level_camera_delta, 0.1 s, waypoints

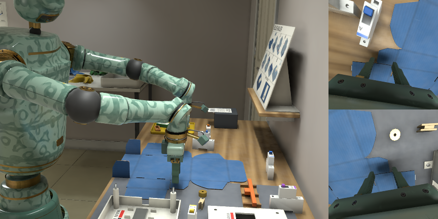R 41 489 1067, 1 100 9, -11 9 -99, 50. L 76 488 1369, -1 100 -8, -11 -8 -99, 50. Base. Camera 533, 0 25 97, 100 -1 0

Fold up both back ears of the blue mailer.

R503523500501500500500 L501524498499500500500 B500500500
